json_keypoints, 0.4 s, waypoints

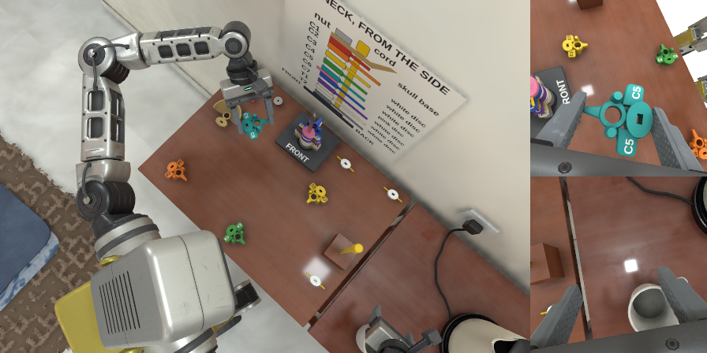R 447 -326 184, 42 13 -90, 30 -95 0, 80. L 419 234 235, -14 -59 -79, -97 23 0, 67. Base. Camera 263 -67 1117, 12 19 -97, 86 -52 0
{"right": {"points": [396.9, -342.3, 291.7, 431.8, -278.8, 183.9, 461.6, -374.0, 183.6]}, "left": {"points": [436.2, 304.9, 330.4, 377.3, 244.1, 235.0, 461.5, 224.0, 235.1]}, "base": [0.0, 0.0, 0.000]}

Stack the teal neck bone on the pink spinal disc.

{"right": {"points": [397.2, -342.2, 291.4, 432.1, -278.6, 183.5, 461.9, -373.8, 183.2]}, "left": {"points": [520.1, 265.1, 396.8, 495.6, 184.4, 302.6, 573.9, 199.7, 302.9]}}
